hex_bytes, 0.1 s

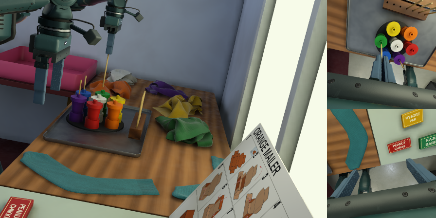R -200 259 908, 0 100 0, -4 0 -100, 110. L -147 261 1563, -1 100 -1, -2 -1 -100, 4. Base. Camera 1292, 5 27 96, 98 -18 0

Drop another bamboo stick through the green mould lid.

8008008008008008000008077F581F800800800FFF800800800
